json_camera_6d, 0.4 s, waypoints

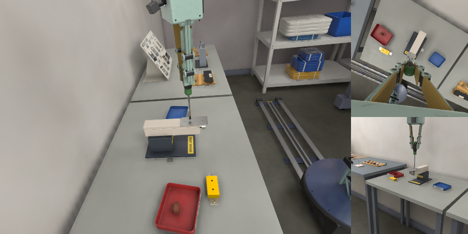R 35 -132 613, 12 80 58, -27 -54 80, 30. Camera 570, -11 -80 -58
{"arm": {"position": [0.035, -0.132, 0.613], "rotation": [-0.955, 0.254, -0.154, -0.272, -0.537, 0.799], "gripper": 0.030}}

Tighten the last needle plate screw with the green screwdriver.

{"arm": {"position": [0.034, -0.130, 0.610], "rotation": [-0.588, 0.526, -0.614, -0.800, -0.268, 0.537], "gripper": 0.022}}
